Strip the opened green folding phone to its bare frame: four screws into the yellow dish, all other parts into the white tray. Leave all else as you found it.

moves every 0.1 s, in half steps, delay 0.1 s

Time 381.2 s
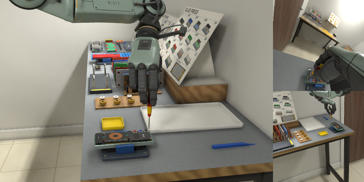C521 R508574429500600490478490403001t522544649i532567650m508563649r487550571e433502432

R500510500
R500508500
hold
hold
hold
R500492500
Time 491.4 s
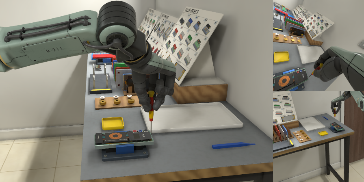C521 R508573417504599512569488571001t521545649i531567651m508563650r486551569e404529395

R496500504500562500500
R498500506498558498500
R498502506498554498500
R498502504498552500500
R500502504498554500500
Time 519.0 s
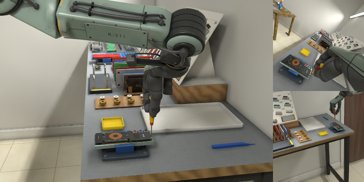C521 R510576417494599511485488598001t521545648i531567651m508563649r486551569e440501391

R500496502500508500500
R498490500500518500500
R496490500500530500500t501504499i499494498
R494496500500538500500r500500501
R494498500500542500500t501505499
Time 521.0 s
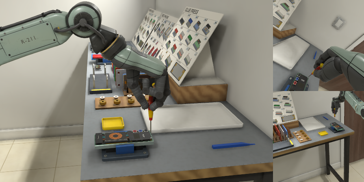C521 R507572418511599505599489501001t521545648i532567650m508563649r486551569e387536402

R500502504498554500500
R502502504498554500500
R502500506498558500500
R502500506498562502500
R504500506498564502500
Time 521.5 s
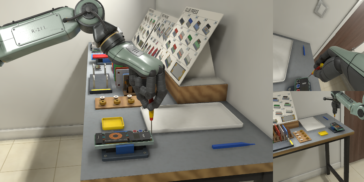C521 R508573419513599499586488450001t521545648i532567650m508563649r486551569e390534408

R504502506498568502500
R504502506498572502500
R504500504500574504500
R504498504500570504500
R504498504498560504500
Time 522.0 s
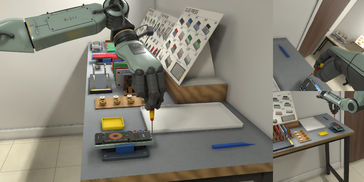C521 R508573420509599492537489408001t521545648i532567650m508563649r486551569e408526419

R504498502498554502500
R504498502500552502500
R502498500500548502500
R502500500500538502500
R502502500500526502500
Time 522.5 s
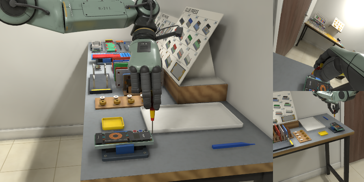C521 R509573420504599488486488402001t521545648i532566650m508563649r486551569e428510427

R502500500502512502500
Rt501505499i498494498
R498500500t501504499i498495498r500500501
hold
Rr500499502
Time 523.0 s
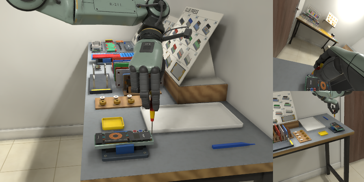C521 R509573420501599488474489404001t521544648i531567650m508563649r486551570e433503428

hold
R502500500500500502500
R502504500498500504500
R502506500498500504500
R500508500
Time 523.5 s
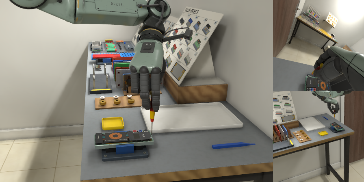C521 R509574420500599487474488404002t521544648i531567650m508563649r486550571e435501428

R500508500
R500508500
R500506500
hold
hold
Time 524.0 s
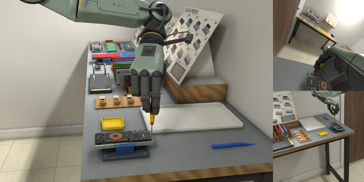C521 R510576420499599487475487404001t521544648i531567650m508563649r486550571e437499429

hold
hold
R498492500
R498486500
R500486500
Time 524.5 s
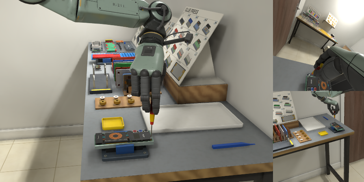C521 R509575420499599487475487404001t521544648i531567650m508563649r486550571e436500429

R502490500
hold
hold
hold
R500506500500502502500
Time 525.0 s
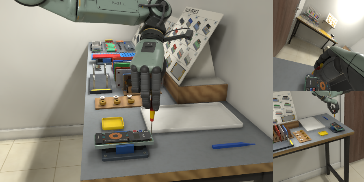C521 R509573420499599487475487404001t521544648i531567650m508563649r486550571e436501429

R498512500
R500512500
R500510502
R500504502
hold
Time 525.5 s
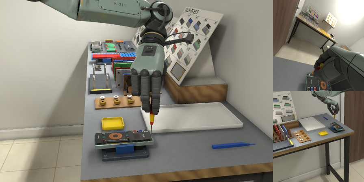C521 R509576420498599487474487404001t521544648i531567650m508563649r486550571e438498429

hold
hold
hold
hold
hold
R500492500
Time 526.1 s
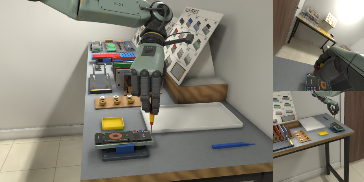C521 R509576420498599487474487404001t521544648i531567650m508563649r486550571e438498429

R500486500
R500486500
R500492500
hold
hold
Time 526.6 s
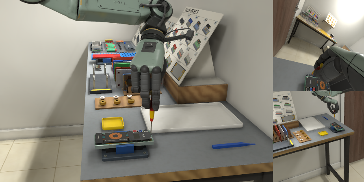C521 R509573421498599487474487404001t521544648i531567650m508563649r486550571e437499429

hold
R498506498502500498500
R498512496504500496500
R498512498
R500508500
hold
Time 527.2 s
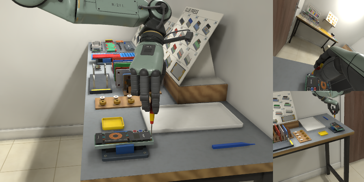C521 R509575420499599489474489404001t521544648i531567650m508563649r486550571e435501428

hold
hold
R500492500
R500486500
R500486500
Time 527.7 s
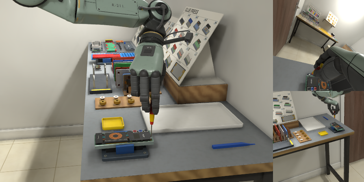C521 R509575420499599489474489404002t521544648i531567650m508563649r486550571e435501428

R500492500
hold
hold
hold
R500506500
R498512500500498502500
